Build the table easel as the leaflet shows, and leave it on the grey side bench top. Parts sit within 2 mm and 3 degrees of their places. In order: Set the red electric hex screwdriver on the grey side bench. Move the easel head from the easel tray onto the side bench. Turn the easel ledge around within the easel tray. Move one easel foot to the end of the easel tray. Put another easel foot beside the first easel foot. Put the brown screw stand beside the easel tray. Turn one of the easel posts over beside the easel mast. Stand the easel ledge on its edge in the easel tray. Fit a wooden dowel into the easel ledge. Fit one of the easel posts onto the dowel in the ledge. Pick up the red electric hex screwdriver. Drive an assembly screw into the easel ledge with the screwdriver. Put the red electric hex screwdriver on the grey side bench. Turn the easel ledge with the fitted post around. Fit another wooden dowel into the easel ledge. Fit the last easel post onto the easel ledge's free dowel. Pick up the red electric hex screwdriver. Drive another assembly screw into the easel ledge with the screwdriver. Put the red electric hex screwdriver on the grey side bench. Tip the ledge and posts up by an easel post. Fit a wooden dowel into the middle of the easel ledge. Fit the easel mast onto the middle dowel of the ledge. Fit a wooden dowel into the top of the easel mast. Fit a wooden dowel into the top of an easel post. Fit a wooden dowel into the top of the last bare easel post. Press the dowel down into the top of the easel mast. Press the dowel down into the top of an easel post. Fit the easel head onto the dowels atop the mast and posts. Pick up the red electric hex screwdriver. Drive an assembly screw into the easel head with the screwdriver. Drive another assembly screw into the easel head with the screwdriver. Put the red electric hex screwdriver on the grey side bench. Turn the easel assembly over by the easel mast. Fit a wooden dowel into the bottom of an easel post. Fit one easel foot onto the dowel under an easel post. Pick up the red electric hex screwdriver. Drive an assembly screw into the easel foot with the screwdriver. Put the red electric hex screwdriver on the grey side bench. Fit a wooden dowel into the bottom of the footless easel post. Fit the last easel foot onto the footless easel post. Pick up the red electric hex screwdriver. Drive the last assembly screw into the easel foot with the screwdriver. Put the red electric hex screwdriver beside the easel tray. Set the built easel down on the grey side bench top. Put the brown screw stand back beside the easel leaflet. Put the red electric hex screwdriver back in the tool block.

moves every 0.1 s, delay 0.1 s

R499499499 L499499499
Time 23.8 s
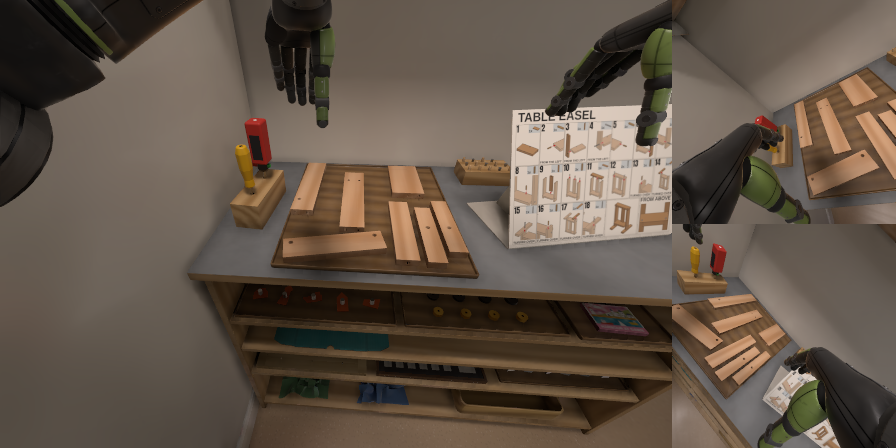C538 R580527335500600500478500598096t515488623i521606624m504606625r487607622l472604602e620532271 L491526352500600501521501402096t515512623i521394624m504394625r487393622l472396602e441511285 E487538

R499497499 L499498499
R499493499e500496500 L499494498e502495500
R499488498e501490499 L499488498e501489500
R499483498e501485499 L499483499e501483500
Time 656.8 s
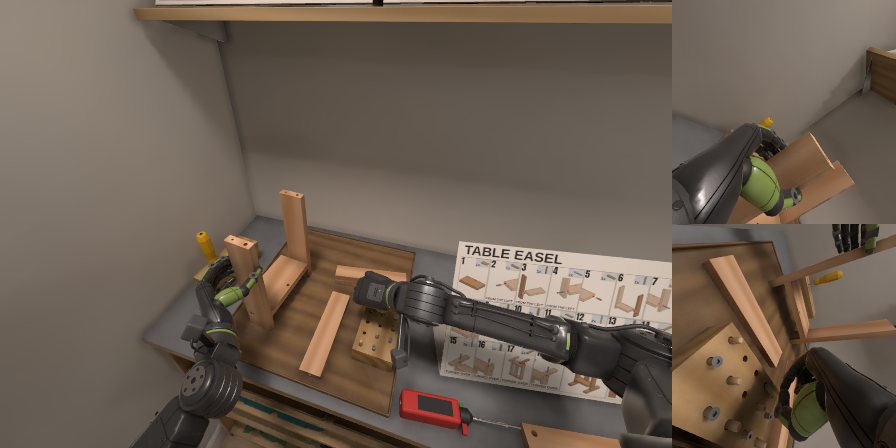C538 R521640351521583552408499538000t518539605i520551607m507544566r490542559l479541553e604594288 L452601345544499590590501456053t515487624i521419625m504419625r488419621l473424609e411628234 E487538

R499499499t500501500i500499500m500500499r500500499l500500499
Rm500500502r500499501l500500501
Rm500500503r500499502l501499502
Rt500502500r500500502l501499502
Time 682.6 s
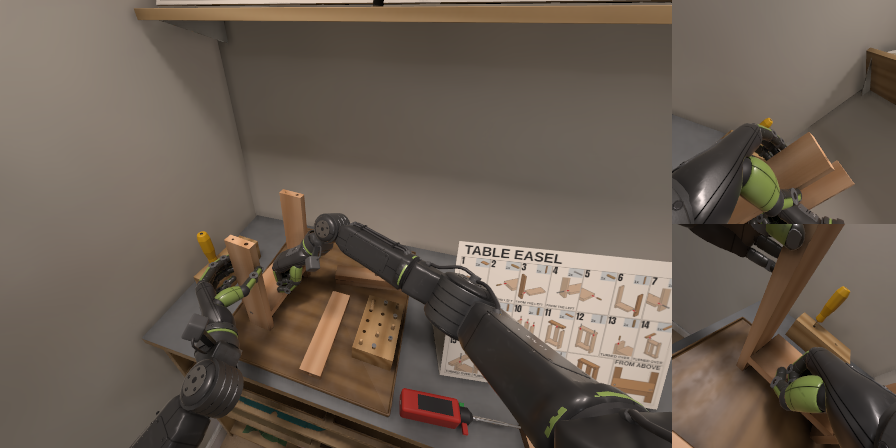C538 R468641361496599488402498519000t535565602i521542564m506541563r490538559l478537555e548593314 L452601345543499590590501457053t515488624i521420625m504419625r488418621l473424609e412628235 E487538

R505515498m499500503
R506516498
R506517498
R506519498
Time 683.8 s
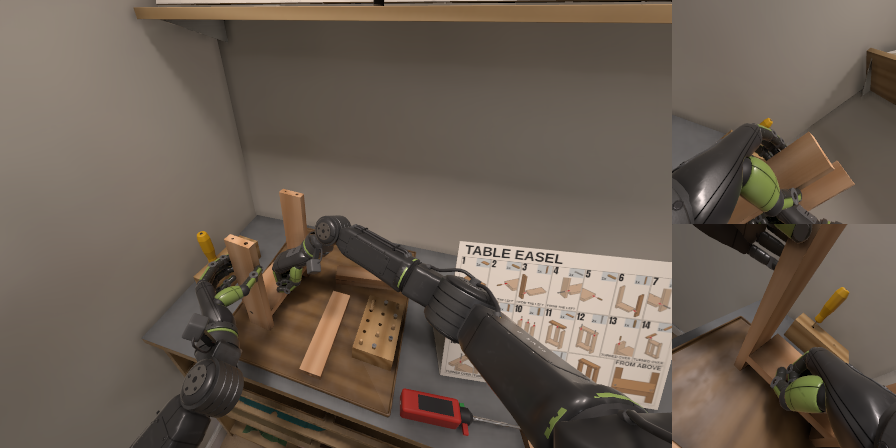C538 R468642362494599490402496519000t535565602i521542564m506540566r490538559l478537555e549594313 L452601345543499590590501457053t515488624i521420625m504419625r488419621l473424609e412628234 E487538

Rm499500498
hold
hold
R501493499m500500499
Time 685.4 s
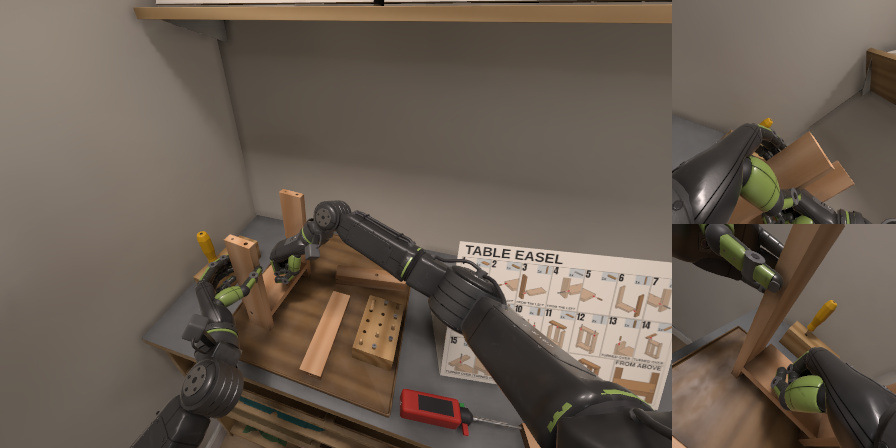C538 R468632362494599489402496519000t535565602i521542564m505540564r490538559l478537555e550591315 L452601345543499590590501457053t515488624i521420625m504419625r488419621l473424609e412628234 E487538

hold
hold
hold
hold
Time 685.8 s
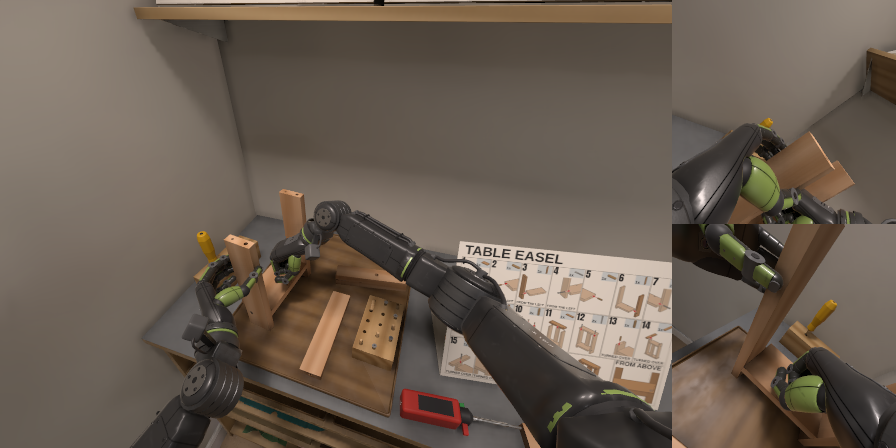C538 R468633362494599489402496519000t535565602i521542564m505540564r490538559l478537555e550591315 L452601345543499590590501457053t515487624i521420625m504419625r488418622l473424609e412628234 E487538

hold
hold
hold
hold
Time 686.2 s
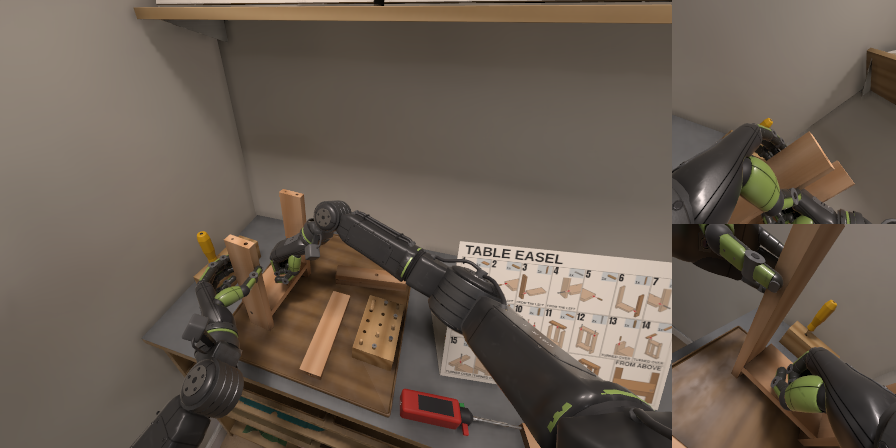C538 R468633362494599489402496519000t535565602i521542564m505540564r490538559l478537555e550591315 L452601345543499590590501457053t515487624i521420625m504419625r488418622l473424609e412628234 E487538

hold
hold
hold
hold
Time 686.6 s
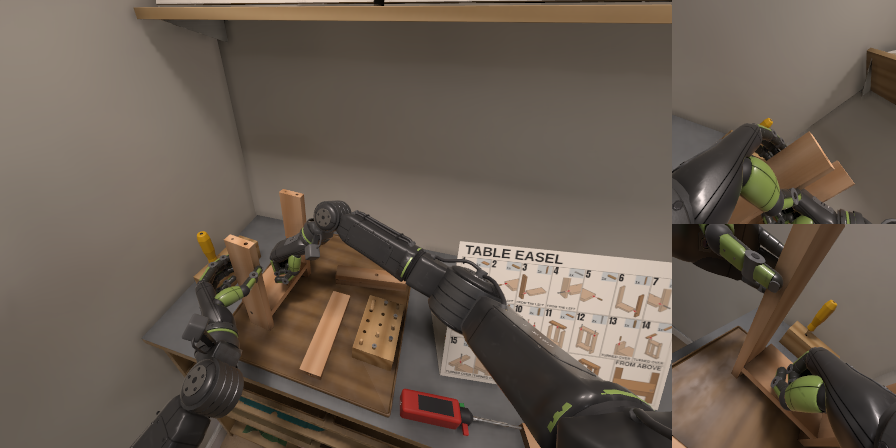C538 R468633362494599489402496519000t535565602i521542564m505540564r490538559l478537555e550591315 L452601345543499590590501457053t515487624i521420625m504419625r488418622l473424609e412628234 E487538

hold
hold
hold
hold
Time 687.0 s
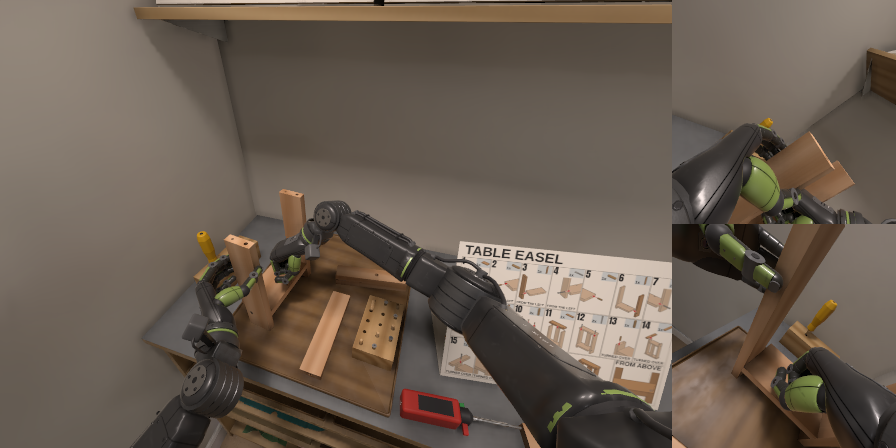C538 R468633362494599489402496519000t535565602i521542564m505540564r490538559l478537555e550591315 L452601345543499590590501457053t515487624i521420625m504419625r488418622l473424609e412628234 E487538

hold
hold
hold
hold
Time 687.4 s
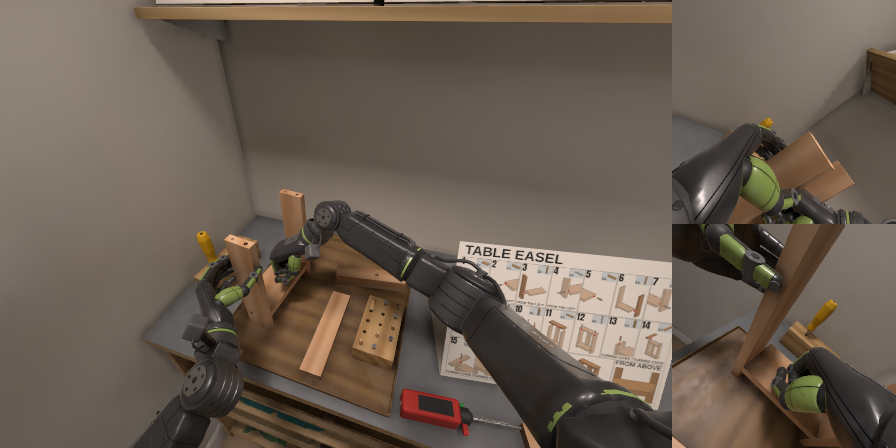C538 R468633362494599489402496519000t535565602i521542564m505540564r490538559l478537555e550591315 L452601345543499590590501457053t515487624i521420625m504419625r488418622l473424609e412628234 E487538

hold
R508501494500501500500
R516503488501502500500
R524506482502504500500
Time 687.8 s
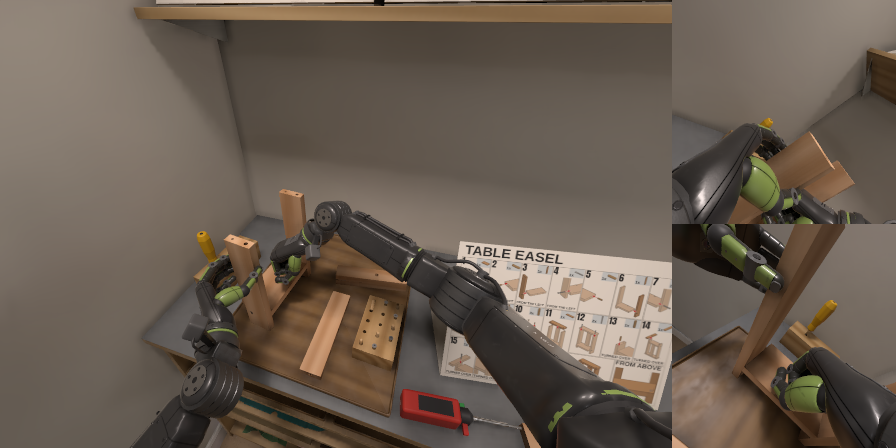C538 R470633360494599489402497520000t535565602i521542564m505540564r490538559l478537555e556593313 L452601345543499590590501457053t515487624i521420625m504419625r488418622l473424609e412628234 E487538

R529507478502505500500
R533508474502505500500e545509486
R534508474502504500500
R530508476502504499500
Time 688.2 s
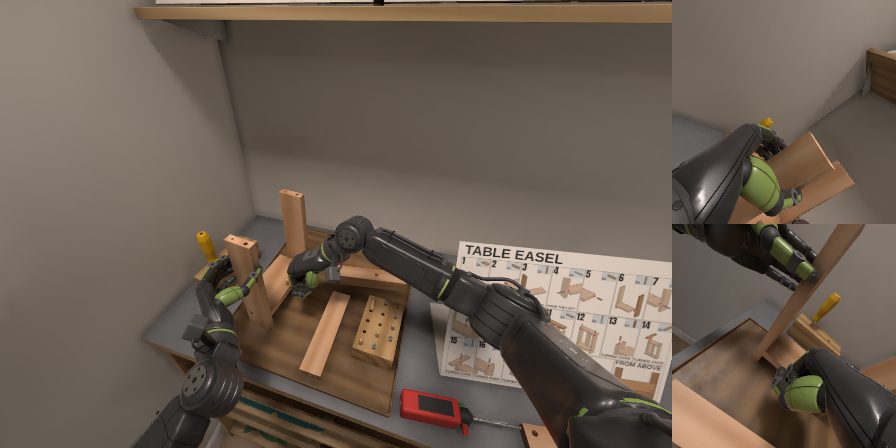C538 R483637351494600494404496527000t535565602i521542564m505540564r490538559l478537555e575597307 L452601345543499590590501457053t515487624i521420625m504419625r488418622l473424609e412628234 E487538

R525506480502504499500
R518504486
R513503490500501500500
R508502493500501500500
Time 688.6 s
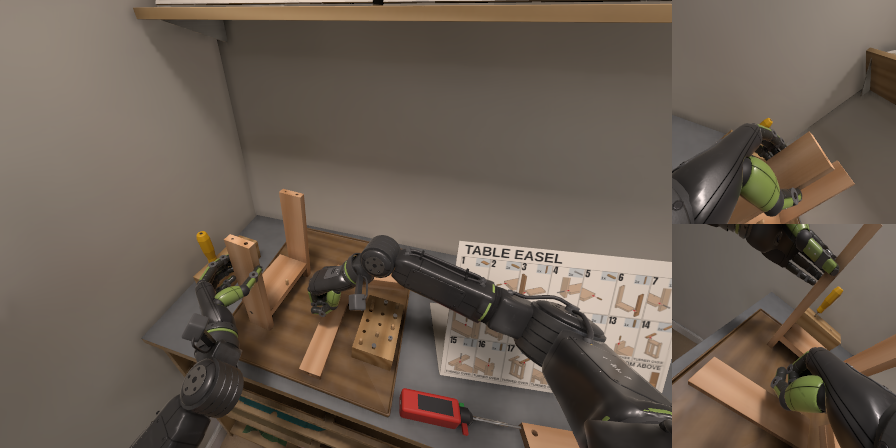C538 R492639343494600496405496531000t535565602i521542564m505540564r490538559l478537555e585598301 L452601345543499590590501457053t515487624i521420625m504419625r488418622l473424609e412628234 E487538

R505501496
R502499498
hold
hold
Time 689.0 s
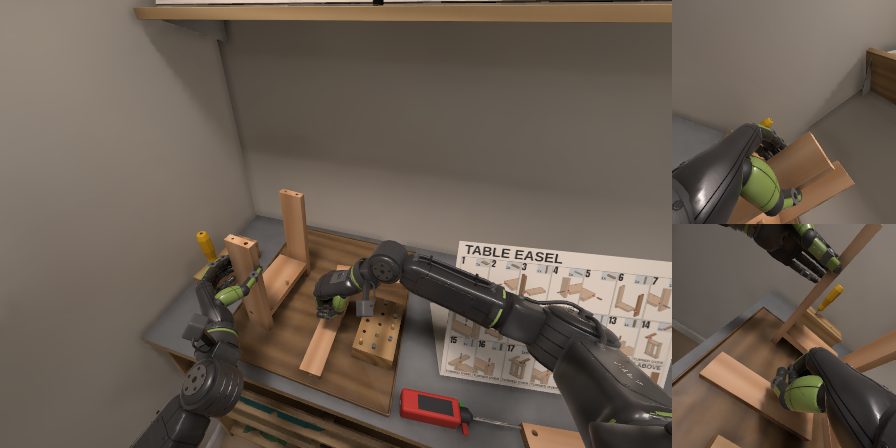C538 R494640342494600497405496532000t535565602i521542564m505540564r490538559l478537555e586598301 L452601345543499590590501457053t515487624i521420625m504419625r488418622l473424609e412628234 E487538

hold
hold
hold
hold
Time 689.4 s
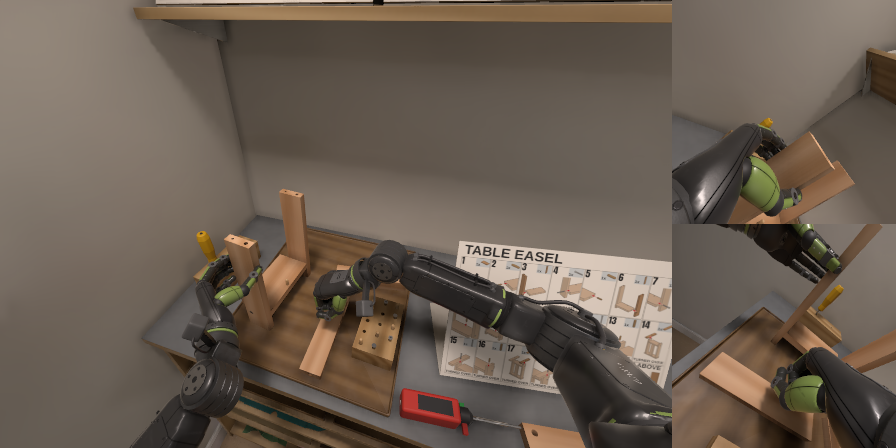C538 R494640342494600496405496532000t535565602i521542564m505540564r490538559l478537555e586598301 L452601345543499590590501457053t515487624i521420625m504419625r488418622l473424609e412628234 E487538

R499500500500501500500
hold
R500499499
hold
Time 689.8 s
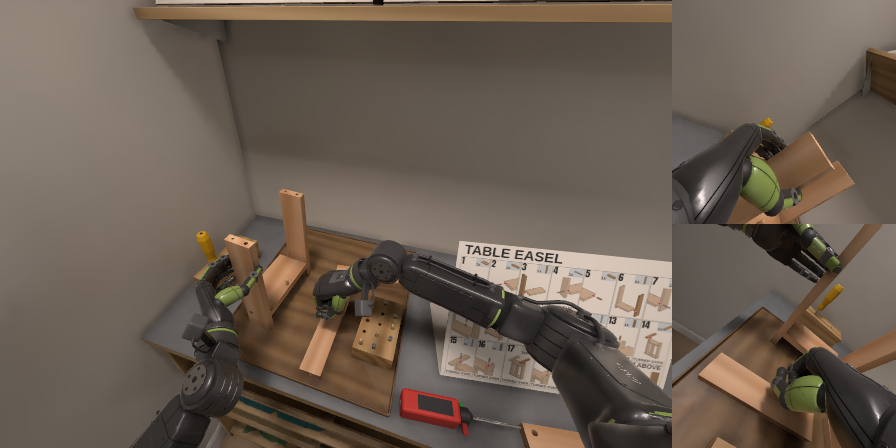C538 R494640342494600496405496532000t535565602i521542564m505540564r490538559l478537555e586598301 L452601345543499590590501457053t515487624i521420625m504419625r488418622l473424609e412628234 E487538

hold
Rt500499501i500499502
Rt499489509i500494521m500498510r500499503
Rt494464522i500508549m500508538r500496521l501496512
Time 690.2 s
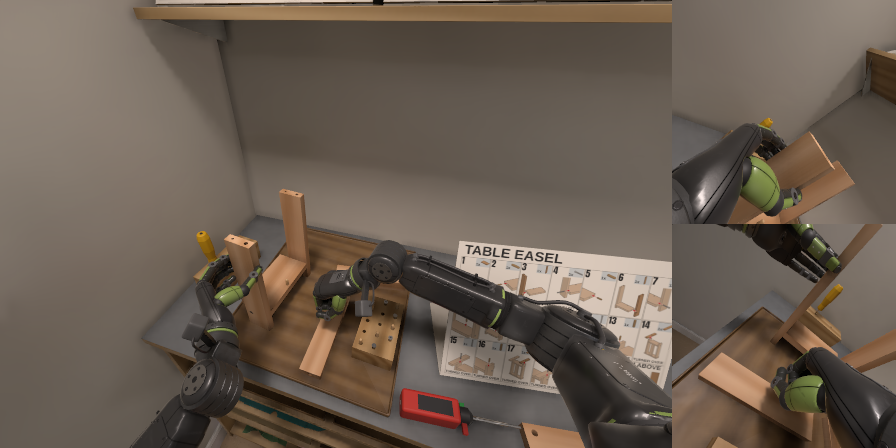C538 R494640342494600496405496532000t535564603i520540565m505540564r490537559l478537555e586598301 L452601345543499590590501457053t515487624i521420625m504419625r488418622l473424609e412628234 E487538

Rt487446522i502545558m499536556r497522555l500504538
Rt482441510i503568537m500559546r497562557l496536551
Rt488459500i501552509m500555521r498564535l488566532
Rt492477496i499522498m498531504r500545506l495561507
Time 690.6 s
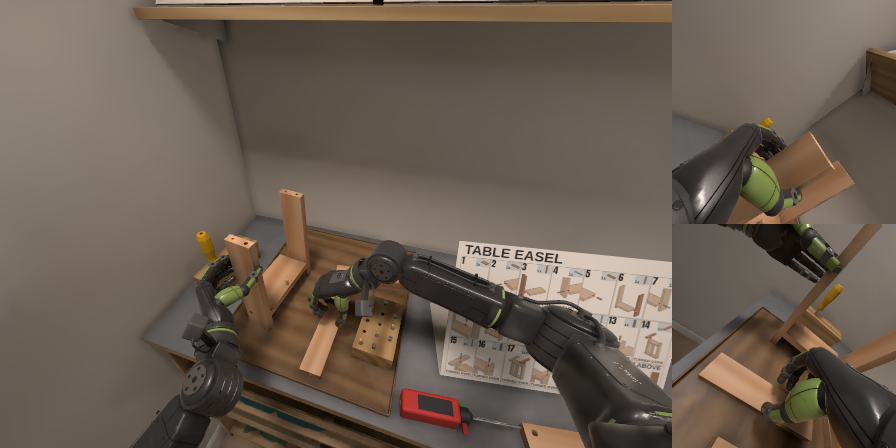C538 R494640342494600496405496532071t520502627i523592627m505584625r487576623l471555605e586598301 L452601345543499590590501457053t515487624i521420625m504419625r488418622l473424609e412628234 E487538

Ri498507498m499514499r500517498l501532494
Rr500509498l502509496
Rr500504499l501503498
hold
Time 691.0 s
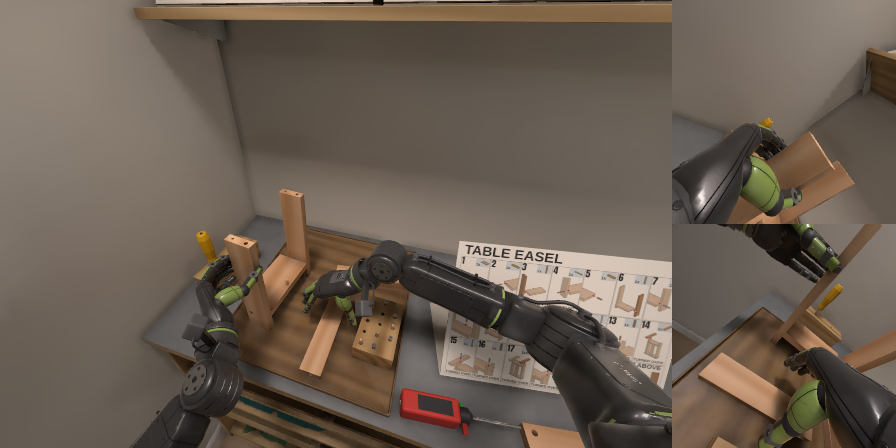C538 R494640342494600496405496532096t515488623i521605625m504606625r488606622l472603603e586598301 L452601345543499590590501457053t515487624i521420625m504419625r488418622l473424609e412628234 E487538

hold
R500501499t500506501i500497501m500496500r500497500l500496502
R500503500t500516501i500488501m500488500r500488500l500489505
R500504500t500515501i500488501m500488500r500488500l500489505
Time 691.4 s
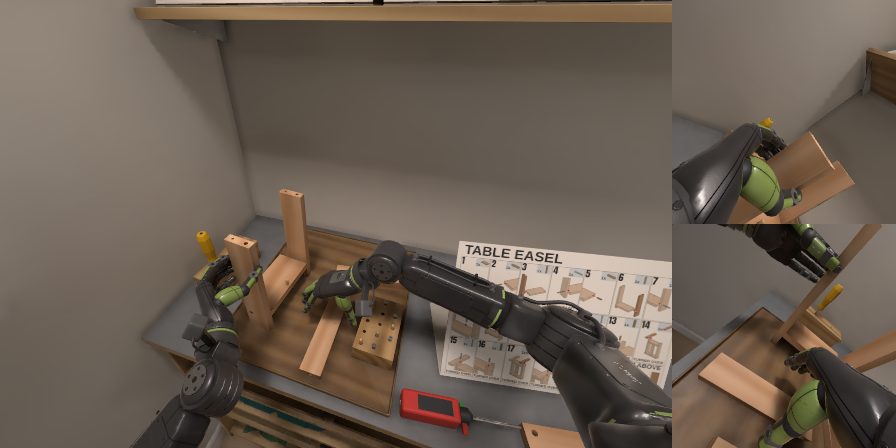C538 R494641342494600496405496532096t515492624i521603625m504604625r488604622l472598605e586599300 L452601345543499590590501457053t515487624i521420625m504419625r488418622l473424609e412628234 E487538

R500504499t500512500i500490499m500488500r500489500l500495502
R500504499501500500500t500505500i500491499m500489500r500489500l500497501
R500503500t500504500i500496500m500495500r500495500
R499503500t500501500m500499500r500496500l500498500
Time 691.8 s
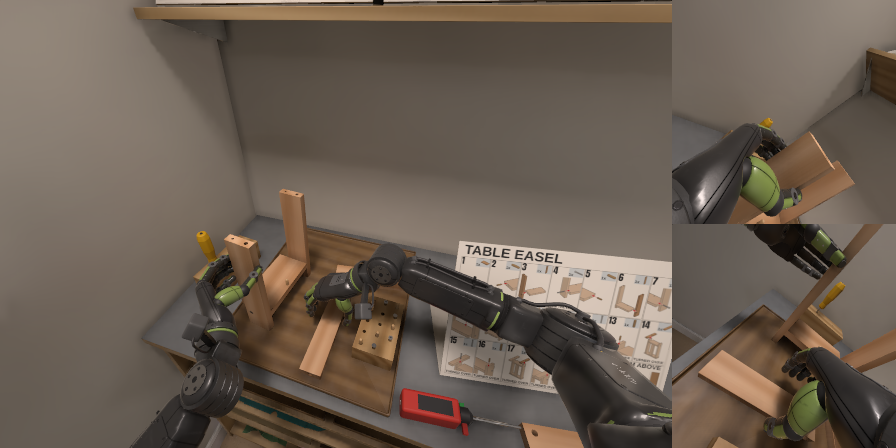C538 R494643342494600497406496532065t515507624i521587625m504588625r488588622l472588609e586599300 L452601345543499590590501457053t515487624i521420625m504419625r488418622l473424609e412628234 E487538

R499503500t500513499i500494500m500498500r500498500
R500504500t500501500i500498500
R500503500500501500500t501517498i500491499m500493499
R500503499t500495500i501502500m500499500l499504499
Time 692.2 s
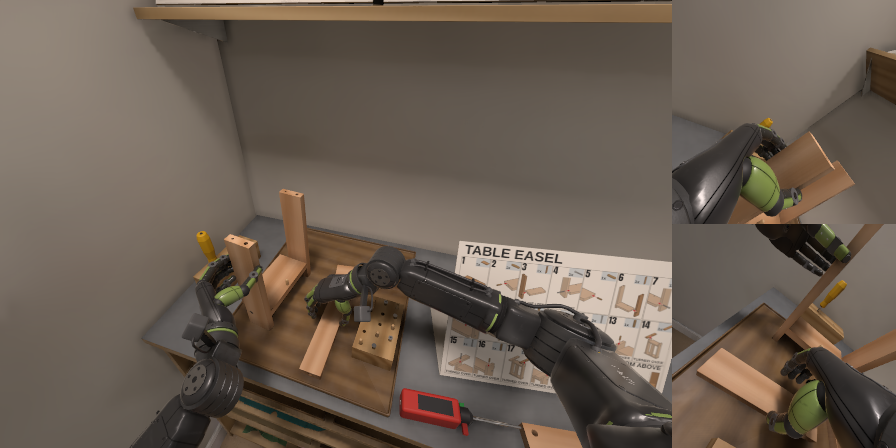C538 R494645343494600497406496533056t515513624i520583625m504585625r488586622l473584611e585600300 L452601345543499590590501457053t515487624i521420625m504419625r488418622l473424609e412628234 E487538

R500504499l499503499
R500504499i500504500l499504499
R500504499
R500505499
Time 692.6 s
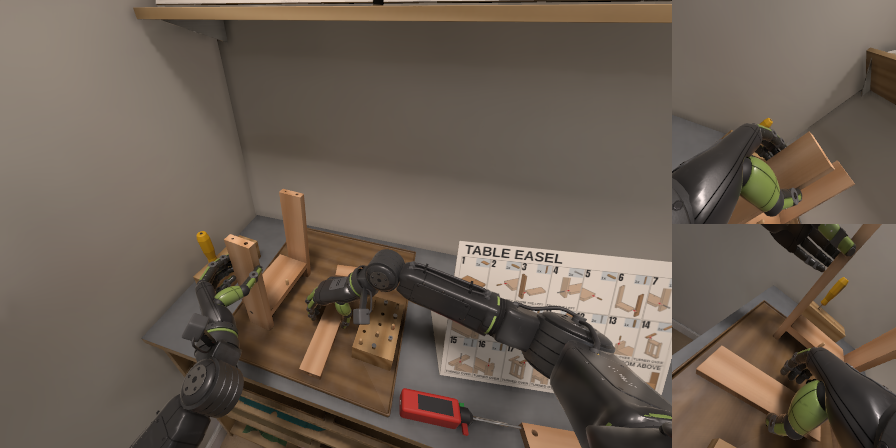C538 R494646343494600497406496533060t515510624i521585625m504585625r488586622l473586610e585601299 L452601345543499590590501457053t515487624i521420625m504419625r488418622l473424609e412628234 E487538

R500506500l500503499
R500509500l500502499
R500511499
R500509499
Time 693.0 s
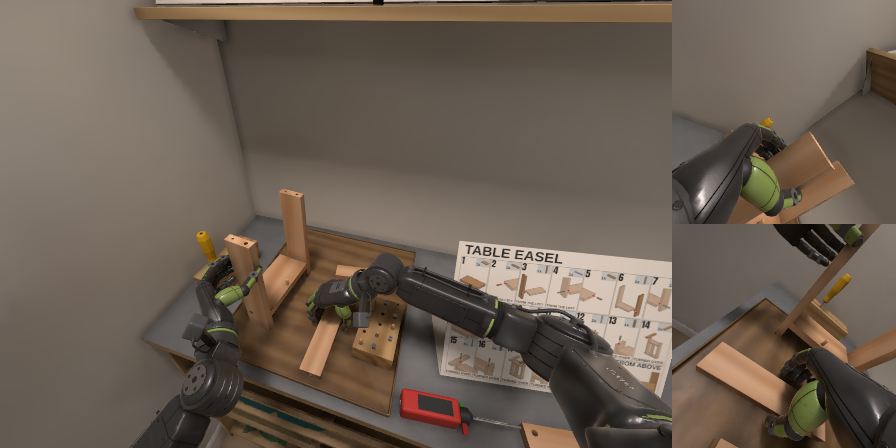C538 R494650343494600497406496533060t515509624i521584625m504585625r488586622l473587610e584602298 L452601345543499590590501457053t515487624i521420625m504419625r488418622l473424609e412628234 E487538

R500506499l500501499
Rl499502499
hold
hold
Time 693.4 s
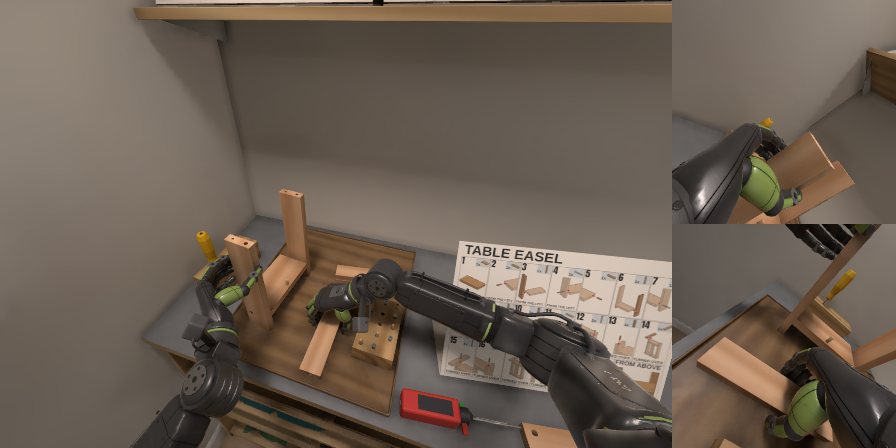C538 R494652343494600497406496533061t515509624i521584625m504585625r488586622l473585610e584603298 L452601345543499590590501457053t515487624i521420625m504419625r488418622l473424609e412628235 E487538

Rt500506500i500495500m500495500r500495500l499501499
Rl500501499
Ri500495500m500495500r500495500l500502499
Rt500506500i500495500m500495500r500495500l499503498
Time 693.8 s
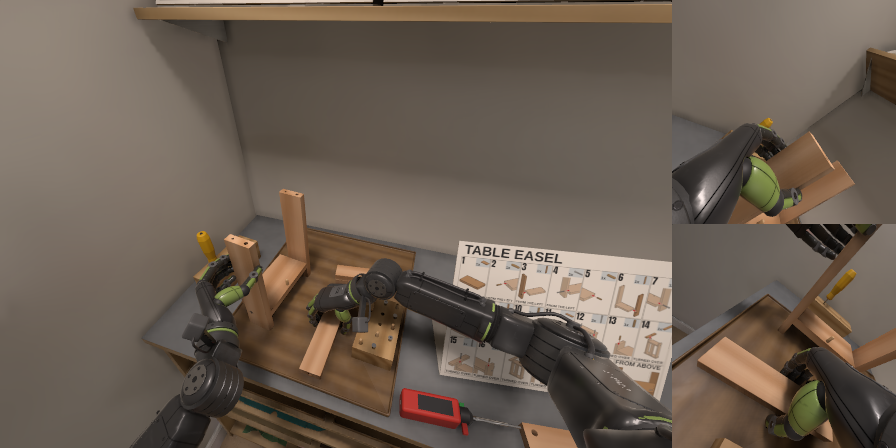C538 R494652343495600497406496533054t515511624i521580625m504580625r488581622l473582611e584603298 L452601345543499590590501457053t515487624i521420625m504419625r488418622l473424609e412628235 E487538

Ri500495500m500495500r500495500l499504498
Rt500505500i500495500m500495500r500495500l499507498
Rt500505500i500495500m500495500r500495500l499508498
Rt500510499m500498499r500495500
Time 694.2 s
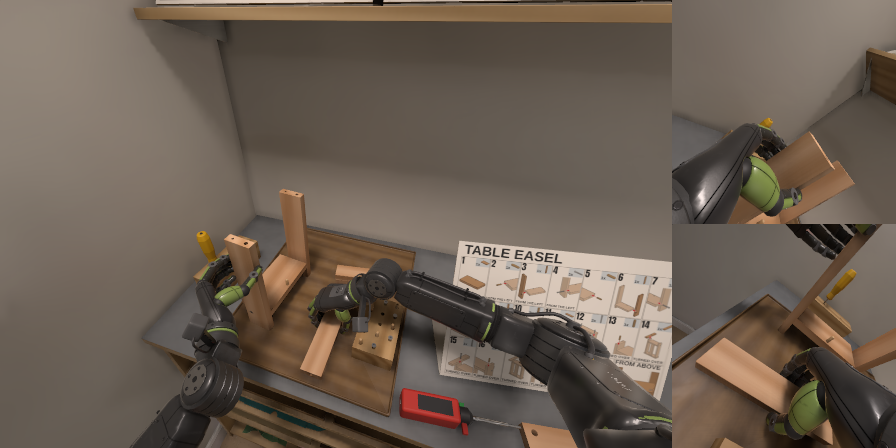C538 R494652343495600497406496533048t515512624i521575625m504575625r488575622l473584610e584603298 L452601345543499590590501457053t515487624i521420625m504419625r488418622l473424609e412628235 E487538

Rt502531494i500487497m500494498r500496499l499503499
Rt504548483i500478493m500489496r500494498l500499500
Rt505552479i499474492m501487496r500492498
Rt505552478i499472491m501484495r500493498l500498501
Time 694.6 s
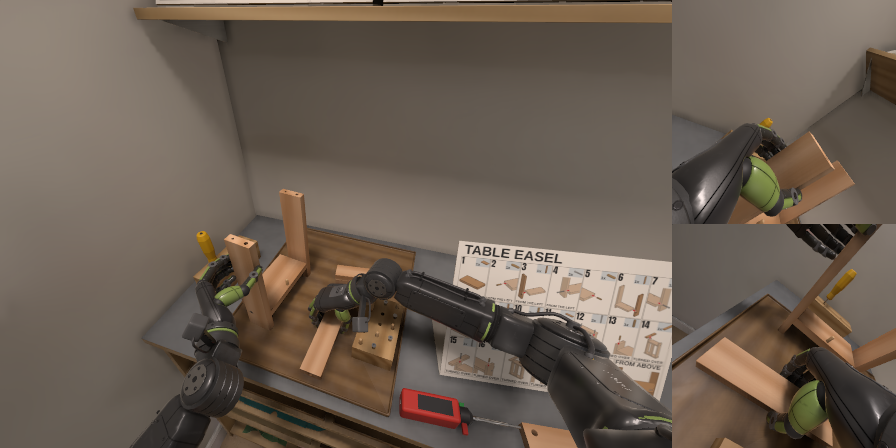C538 R494652343495600497406496533044t516516624i521574625m504574625r487574622l472588609e584603298 L452601345543499590590501457053t515487624i521420625m504419625r488418622l473424609e412628235 E487538

Rl500498501
Ri500471491
Rl500501500 Lt503448480r501508499
hold
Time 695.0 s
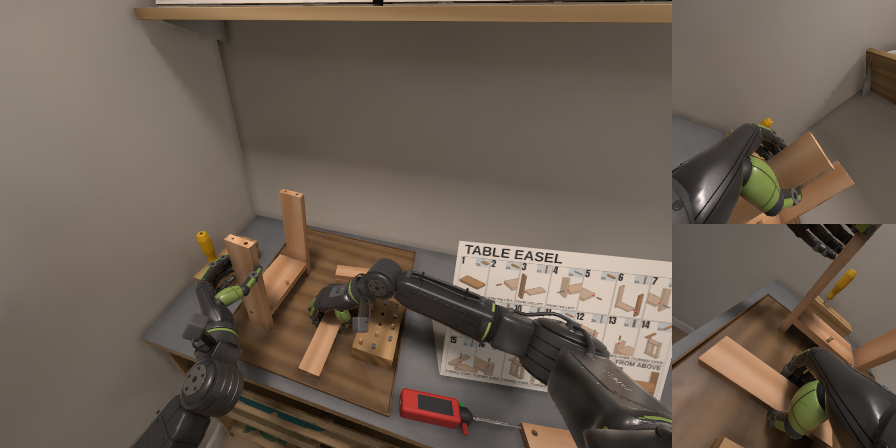C538 R494652343495600497406496533043t516516624i521574625m504574625r487574621l472586610e584603298 L452601345543499590590501457053t515487624i521420625m504419625r488418622l473424609e412628235 E487538

hold
hold
hold
hold
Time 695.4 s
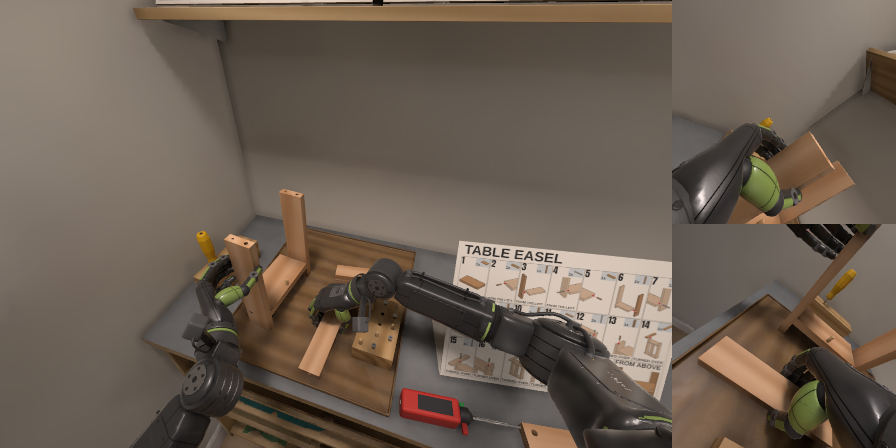C538 R494652343495600497406496533043t516516624i521574625m504574625r487574621l472587610e584603298 L452601345543499590590501457053t515488624i521420625m504419625r488418622l473424609e412628235 E487538

hold
hold
R500490499
R500479499501500500500
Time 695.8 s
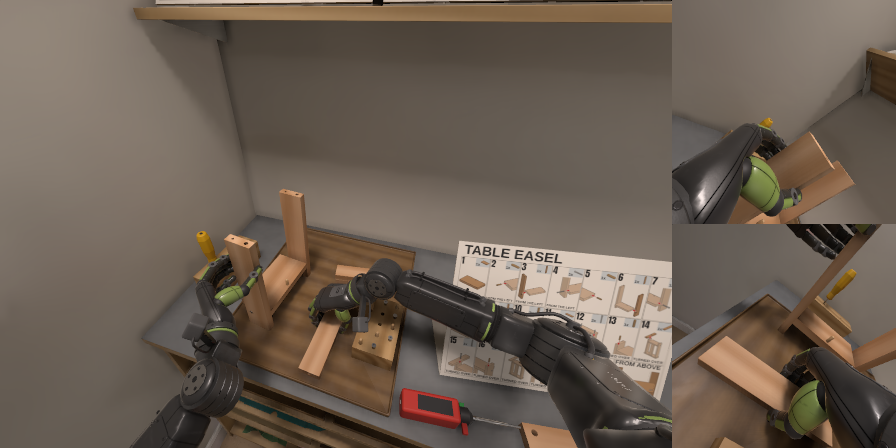C538 R494652343495600497406496533043t516516624i521574625m504574625r487574621l472587610e584603299 L452601345543499590590501457053t515488624i521420625m504419625r488418622l473424609e412628235 E487538

R500470502504499499500
R500466503507497498500
R500466505510494497500
R501468508514492495500t502551478r501493499
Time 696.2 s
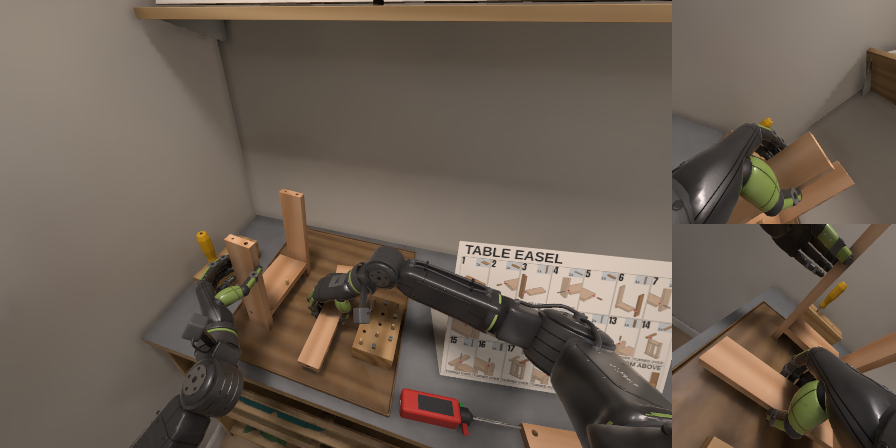C538 R494640344497600504405495530043t517516624i521575625m504574625r487574621l472587610e586598301 L452601345543499590590501457053t515488624i521420625m504419625r488418622l473424609e412628234 E487538

R502469508515492494500
R502470508515491495500
R501470508516491495500
R502470508516492494500
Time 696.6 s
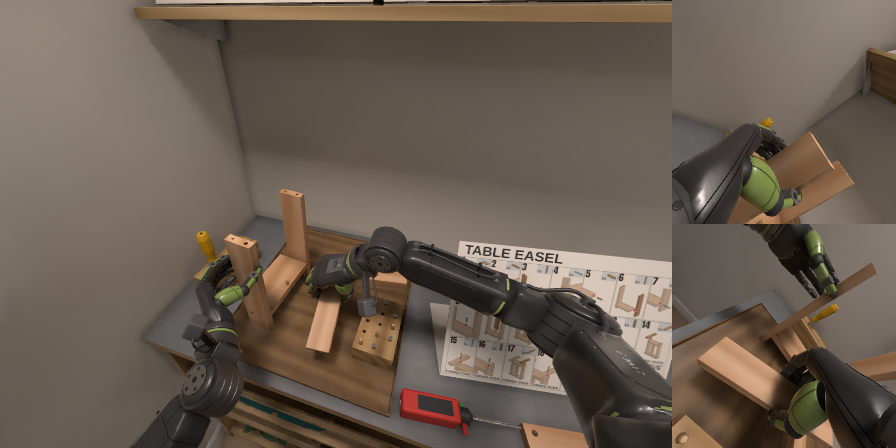C538 R495627349503596527401498516043t516516624i521575625m504575625r488574622l472587610e586592305 L452601345543499590590501457053t515488624i521420625m504419625r488418622l473424609e412628234 E487538

R502471508516492494500
R502471509516491494500
R502472508515491494500
R502472508515492494500e502484506
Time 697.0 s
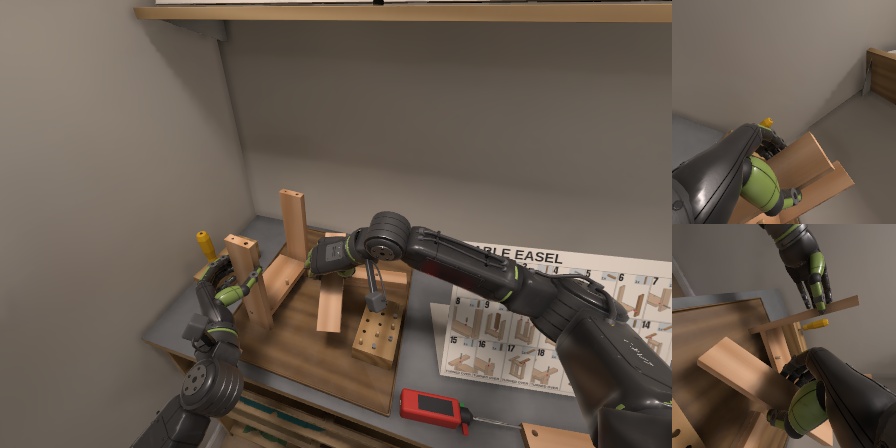C538 R496614354506586550400505504043t516516624i521575625m504575625r488574622l472587610e587586307 L452601345543499590590501457053t515488624i521420625m504419625r488418622l473424609e412628234 E487538

R502473508515493493500
R502473508516493492500
R502474508515493492500
R502474508515494492500
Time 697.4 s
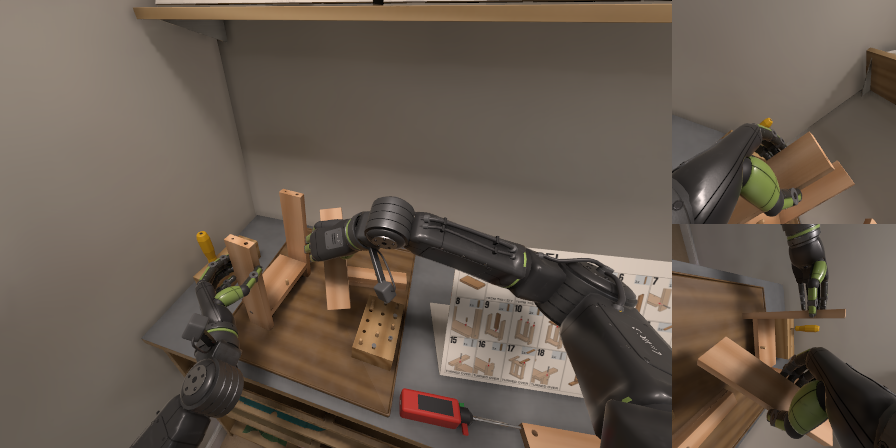C538 R497602358508571570401516495043t516516624i521575625m504575625r488574622l472587610e587580310 L452601345543499590590501457053t515488624i521420625m504419625r488418622l473424609e412628234 E487538

R503475508515494491500
R503476507515494490500
R503476507515494490500
R502476507515495490500
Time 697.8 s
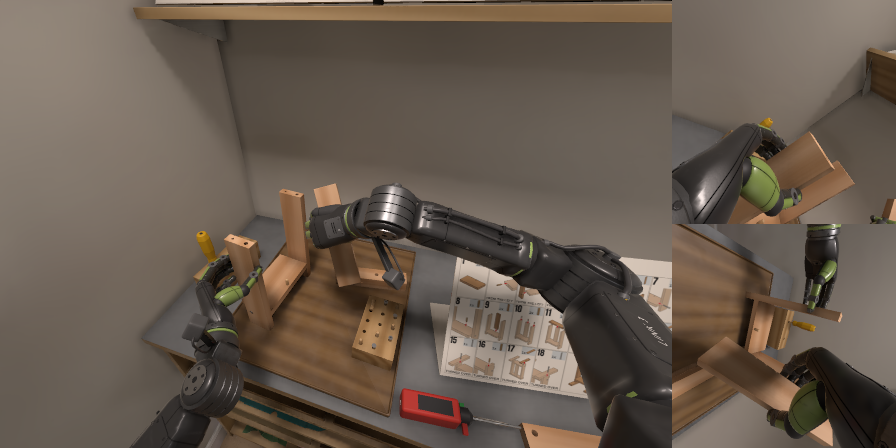C538 R499591363510552585405532491043t516516624i521575625m504575625r488574622l472587610e587574311 L452601345543499590590501457053t515488624i521420625m504419625r488418622l473424609e412628234 E487538

R502477507515495490500
R502477506515495490500
R502478506514495489500
R502479506514496488500
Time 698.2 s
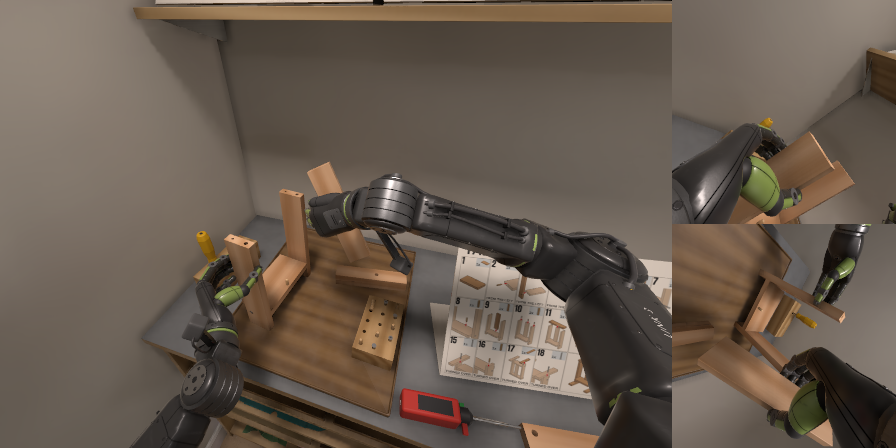C538 R500581367509530595412548493043t516516624i521575625m504575625r488574622l472587610e587570312 L452601345543499590590501457053t515488624i521420625m504419625r488418622l473424609e412628234 E487538

R502479505514496488500
R501480504514496488500
R501480503514496488500
R500481503514496488500
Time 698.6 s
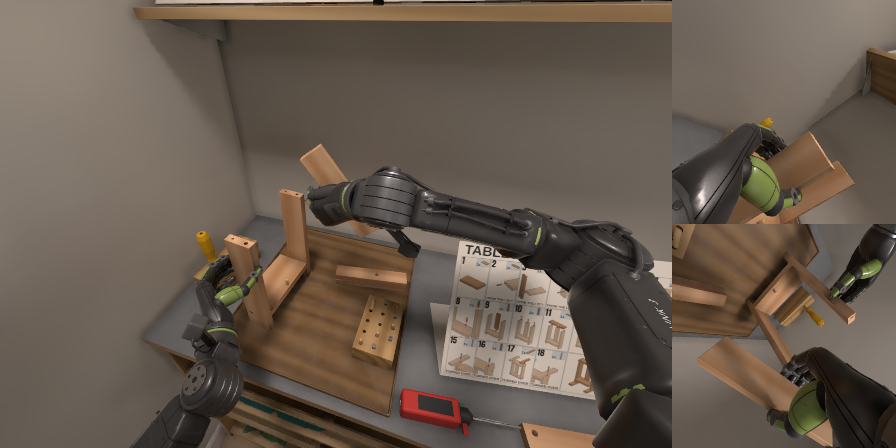C538 R500571369507508599423564500043t516516624i521575625m504575625r488574622l472587610e586566313 L452601345543499590590501457053t515488624i521420625m504419625r488418622l473424609e412628234 E487538

R500481503513497488500
R500482502513497487500
R499482501513497487500
R499484501513497487500
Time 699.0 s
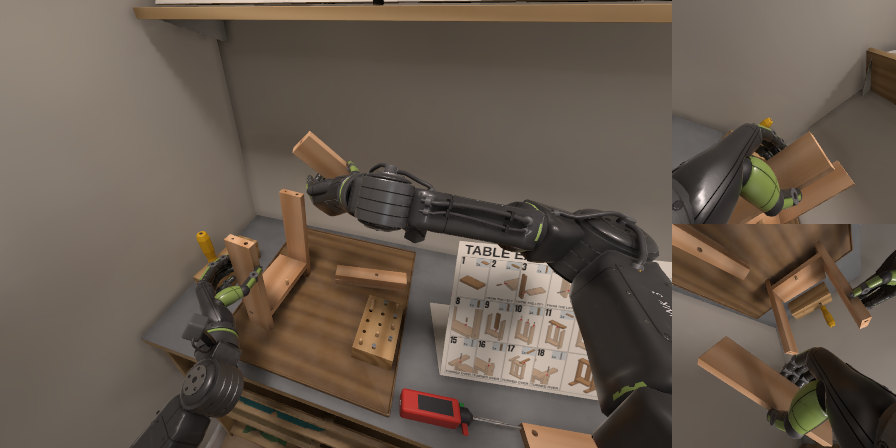C538 R500563371501487599436576511043t516516624i521575625m504575625r488575622l472587610e585562314 L452601345543499590590501457053t515488624i521420625m504419625r488418622l473424609e412628234 E487538

R498484500513497487500
R498486500512497486500
R498488499512498486500
R497489499512498486500
